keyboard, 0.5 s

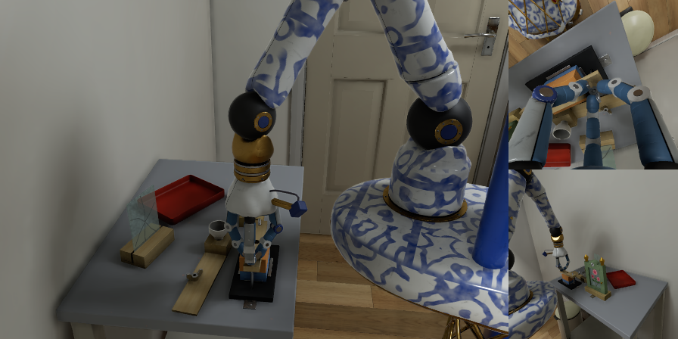R -5 516 686, -1 100 -6, -91 -3 -42, 12, tips 0 -14 146, 12 7 146, -12 6 145. Base. Camera 608, 0 46 89, 100 0 0

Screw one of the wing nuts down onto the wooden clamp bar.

> d1 e34 x12 thumb 0 1 -1 index -2 -2 -1 middle 2 -2 -1
